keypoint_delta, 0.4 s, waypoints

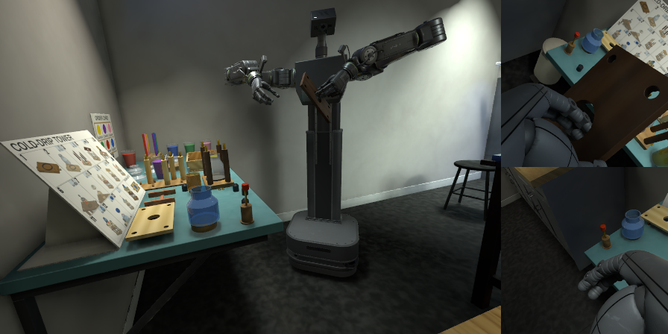R 94 -45 929, 74 64 -20, -50 32 -81, 57, tips 12 4 104, 20 74 105, 5 74 105, -9 34 55, -18 33 50. L 273 -55 935, -73 43 53, 32 -48 82, 24, tips 13 -21 104, 19 -58 105, 5 -58 105, -9 -36 47, -18 -35 43. Base. Camera 1032, -2 24 97, 100 7 0

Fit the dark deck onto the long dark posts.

R465479532418577550435547524t500500500i500500500m500500500r500500500l501500499 L459496558560603456571577475t501480493i499513496m499510496r500501500l500500500 B500500500
